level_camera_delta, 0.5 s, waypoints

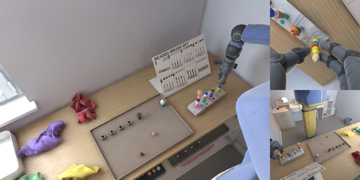R 480 1104 915, -1 100 0, 30 0 95, 18, tips 0 -22 176, 15 19 178, -15 18 178. Base. Camera 1258, -5 79 61, 100 6 0

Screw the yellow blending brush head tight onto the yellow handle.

R502499500501395499504t500498500i500502500m500503500 B500500500
